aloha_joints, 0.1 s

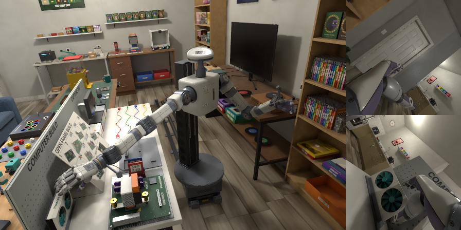R joints 10 77 24 30 -12 -27 40, 231 -1065 97, -25 -74 -63, 37 -67 64, 94, tips 15 -9 124, 21 98 127, 4 103 125, -12 103 121, -28 102 104. L joints 36 16 -17 98 87 -35 43, 621 32 202, -2 -98 17, -98 -1 -19, 96, tips 15 12 123, 21 -106 124, 4 -106 125, -13 -107 122, -28 -104 102. Torso joints 532. Base. Camera 1053 -1179 740, -68 59 -43, 68 73 -8
[0.633, 0.287, -0.293, 1.719, 1.517, -0.615, 0.757, 1.00, 0.015, 0.012, 0.123, 0.021, -0.106, 0.124, 0.004, -0.106, 0.125, -0.013, -0.107, 0.122, -0.028, -0.104, 0.102, 0.174, 1.350, 0.419, 0.515, -0.202, -0.475, 0.692, 0.98, 0.015, -0.009, 0.124, 0.021, 0.098, 0.127, 0.004, 0.103, 0.125, -0.012, 0.103, 0.121, -0.028, 0.102, 0.104, 0.532, 0.000, 0.000, 0.000]

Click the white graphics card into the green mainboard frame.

[0.633, 0.287, -0.293, 1.719, 1.518, -0.615, 0.756, 1.00, 0.015, 0.012, 0.123, 0.021, -0.106, 0.124, 0.004, -0.106, 0.125, -0.013, -0.107, 0.122, -0.028, -0.104, 0.102, 0.350, 1.346, 0.276, 0.421, -0.266, -0.418, 0.728, 0.98, 0.015, -0.008, 0.124, 0.021, 0.102, 0.125, 0.004, 0.102, 0.125, -0.012, 0.103, 0.121, -0.028, 0.101, 0.104, 0.532, 0.000, 0.000, 0.000]
